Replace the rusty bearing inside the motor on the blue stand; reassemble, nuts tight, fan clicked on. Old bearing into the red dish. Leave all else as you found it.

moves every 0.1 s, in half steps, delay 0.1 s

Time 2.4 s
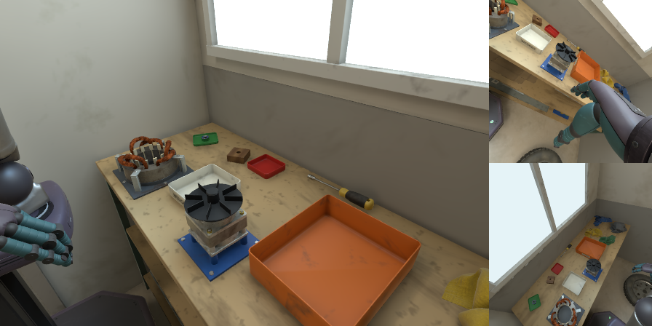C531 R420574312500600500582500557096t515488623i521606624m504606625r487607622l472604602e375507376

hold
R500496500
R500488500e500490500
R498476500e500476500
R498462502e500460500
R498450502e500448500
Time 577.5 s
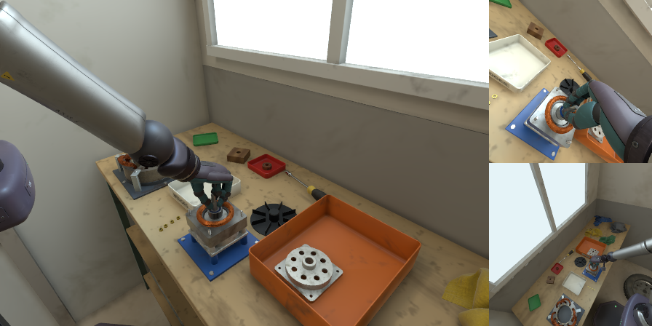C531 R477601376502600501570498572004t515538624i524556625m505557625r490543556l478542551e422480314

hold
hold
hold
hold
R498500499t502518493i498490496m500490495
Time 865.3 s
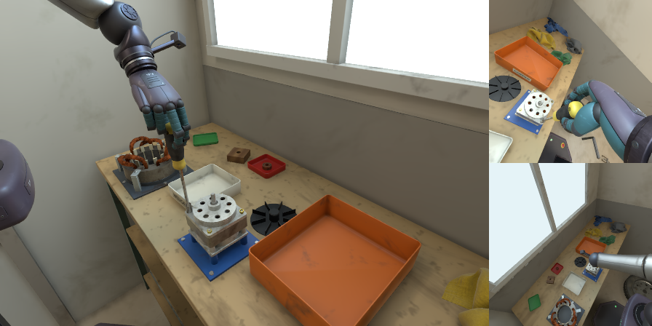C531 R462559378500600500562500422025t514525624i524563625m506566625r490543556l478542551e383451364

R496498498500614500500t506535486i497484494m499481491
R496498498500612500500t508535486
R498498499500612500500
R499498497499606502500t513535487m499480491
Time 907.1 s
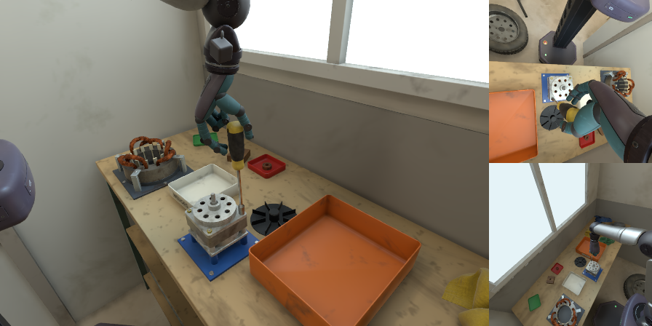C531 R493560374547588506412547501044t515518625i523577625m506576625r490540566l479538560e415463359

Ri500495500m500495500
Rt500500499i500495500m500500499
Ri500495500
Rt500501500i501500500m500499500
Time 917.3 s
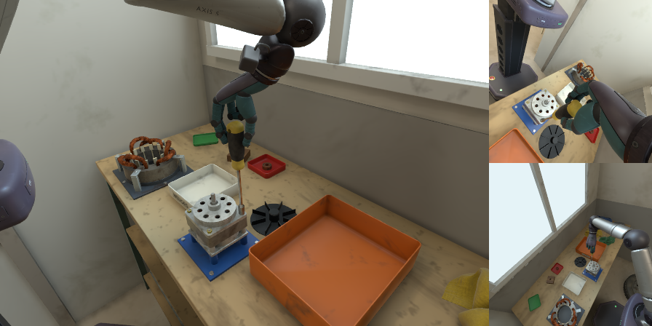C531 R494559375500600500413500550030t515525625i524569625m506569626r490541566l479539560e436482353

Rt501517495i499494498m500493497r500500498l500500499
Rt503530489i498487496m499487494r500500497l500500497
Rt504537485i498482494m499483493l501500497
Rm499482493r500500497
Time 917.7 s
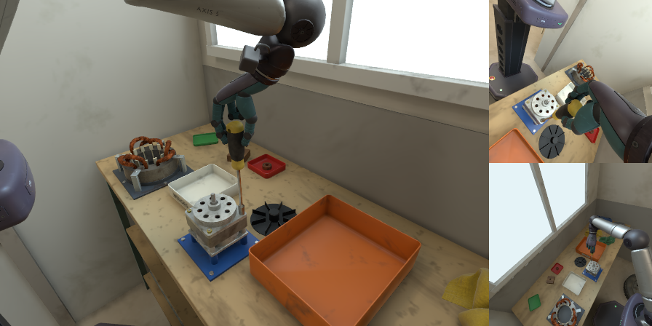C531 R494559375500600500413500550026t515528624i524568625m506568625r490541564l479539558e436482353

Rr500500497l501501497
Rt503534486
Ri497482494r500500497
R496498500500506500500r500501497l500500498
R496498500500528500500
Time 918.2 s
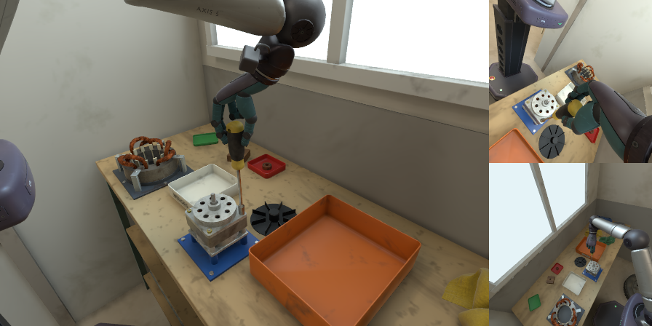C531 R494559375500600500413500550025t515528624i524568625m506568625r490540560l479540554e436482353

R496498498500556500500r500501497l500500498
R496498498500582500500e466460482
R496498498500598500500
R498498499500608500500r500501498l500501499
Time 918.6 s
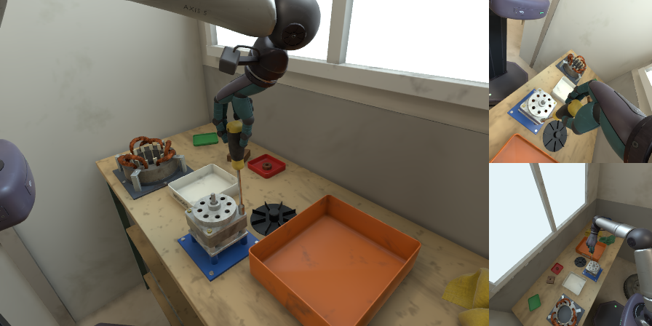C531 R493559375500600500430500572025t515528624i523568625m506568625r490541557l479540552e434479351

R498498499500612500500
R498498499501614498500
R496498498501614498500
R496498498501614498500
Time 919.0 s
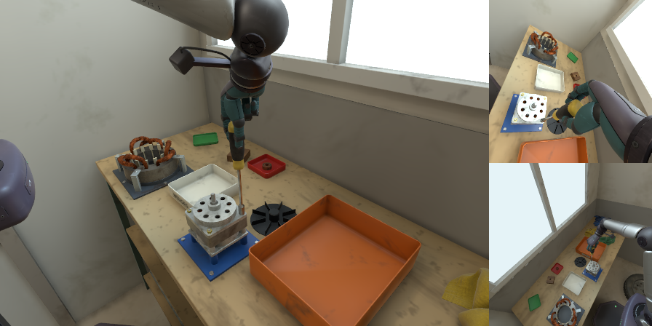C531 R494559375500600499480501598025t515528624i523568625m506568625r490542556l478541551e425470350

R496498498500614500500
R496498498500612500500
R498498499500612500500
R496498498501612498500
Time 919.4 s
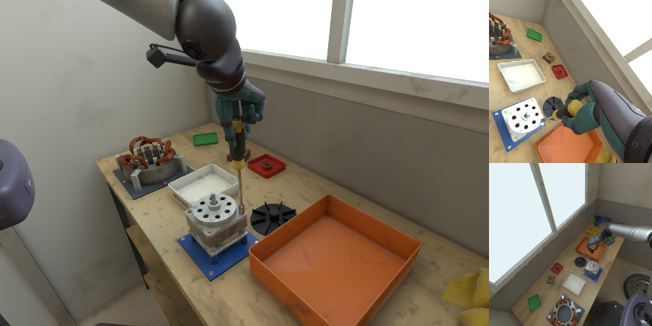C531 R493559375499600500538501592025t515528624i523568625m506568625r490542556l478541551e413462351

R496498498499614497500
R497498497499614497500
R497500497498612499500e441482576
R498500499501604498500
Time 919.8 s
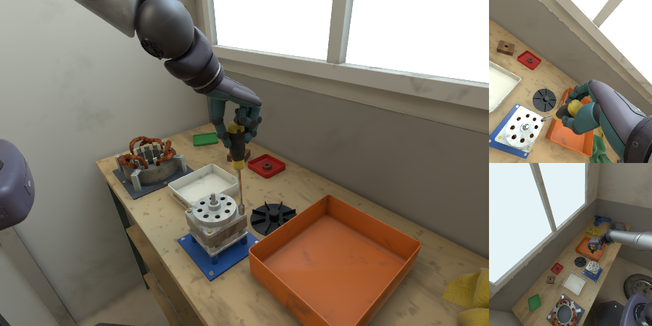C531 R493559375499600500583501555025t515528624i523567625m506568625r490542556l478541551e402456357

R500500500501596498500
R499500502499592497500e464514618
R500500500498590499500
R500500500498590499500e471542650
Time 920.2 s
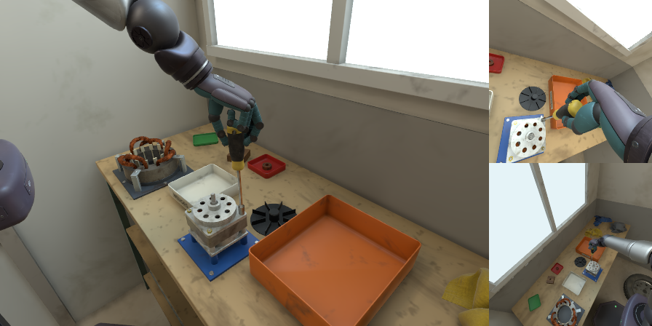C531 R493559375499600501599501513025t514528624i523567625m506568625r490542556l478541551e396455370

R500500500497596501500
R500498500497604501500
R500498500496610500500
R500496500496612500500
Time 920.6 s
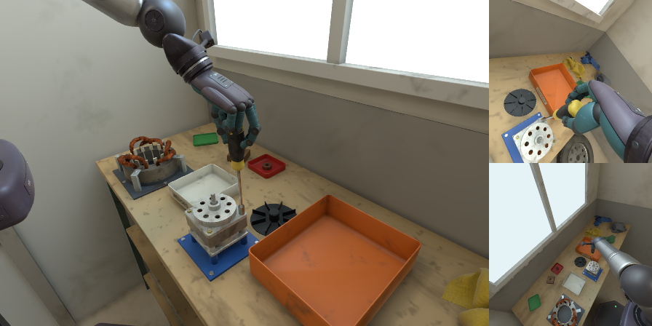C531 R493559374499600502591502458025t514528624i523567625m506568625r490542556l478541551e392462393

R499498502496614498500
R500498500497614501500
R498498499497614501500
R498498499497614501500
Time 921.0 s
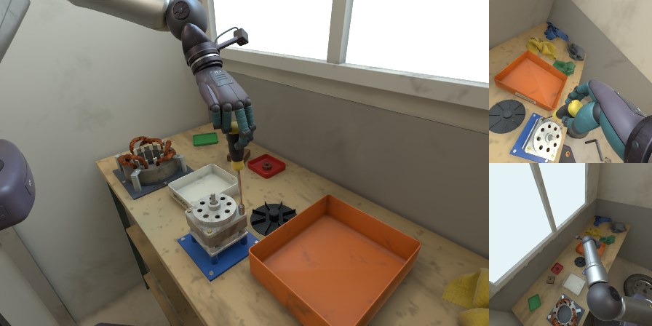C531 R493559375500600501552501415025t514528624i523567625m506568625r490542556l478541551e393481416

R498498499497614501500t506534485m500482492r500501500l500501500
R498498499500614500500
R499498497500614500500
R497498497500612500500
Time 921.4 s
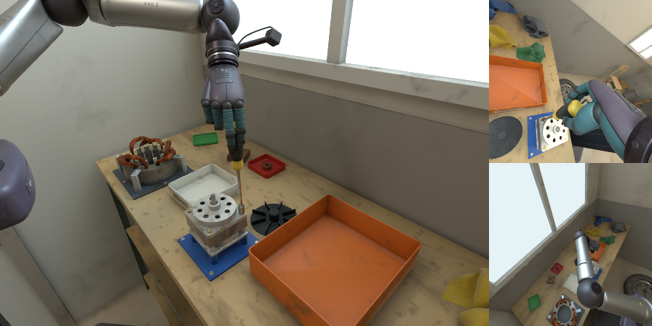C531 R493559375501600500496500400025t513528624i524567625m507568625r490543556l478542551e403496422

R498498495499608502500
R497498497501596503500t510535485i498484495
R497498497501570503500
Rt515535485i497486495m498480491
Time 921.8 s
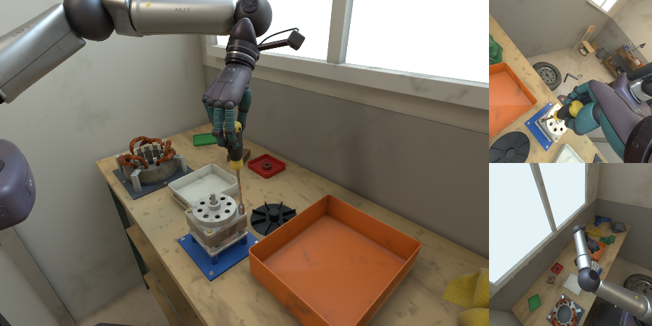C531 R494559375501600500445500416024t508528623i524565624m507569625r490543556l478542551e418503417

hold
R498498499500490500500
Rt518535485
hold
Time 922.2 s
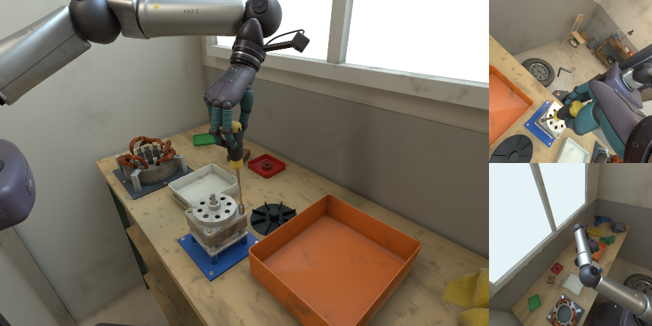C531 R493559375500600500438500421024t508528624i524565624m507569625r490543556l478542551e422505414

hold
hold
hold
Rt508519495i499492498m499490497
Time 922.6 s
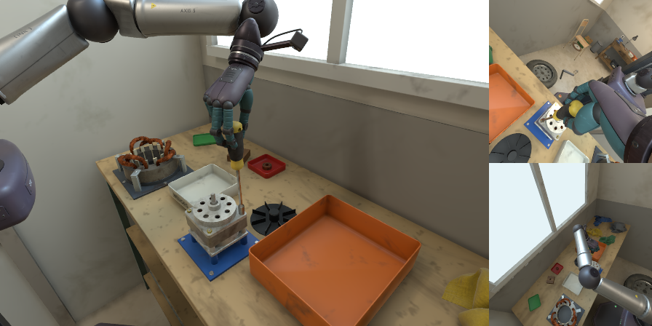C531 R494559375500600499442500419024t511528624i524566625m506568625r490543556l478542551e420504415

Rt499500500i500499500m500500501
Rt499498500i500502500m500502500
Rt500496500i500504500m500504500
Rt502489499i500511500m500510499r500499502l500499501
